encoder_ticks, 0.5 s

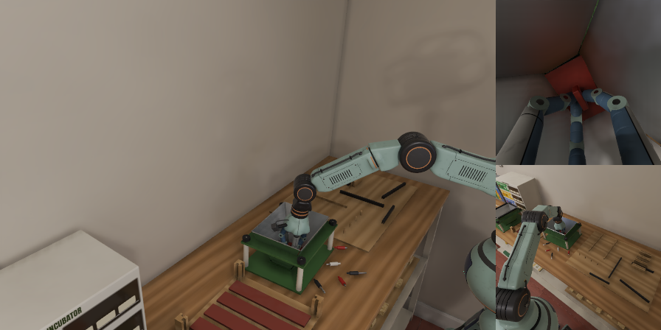R joints -29 63 55 -5 52 87, 604 330 866, 10 3 -99, 56 -83 3, 6, tips 0 -11 145, 14 7 147, -7 0 144. Torso joints 311. Base. Camera 61 1336 1739, 53 -72 -44, -80 -60 2
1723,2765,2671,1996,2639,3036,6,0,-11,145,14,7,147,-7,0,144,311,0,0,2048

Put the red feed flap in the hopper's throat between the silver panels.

1722,2770,2672,1995,2631,3037,0,0,-4,141,-2,-1,138,5,-3,138,311,0,0,2048
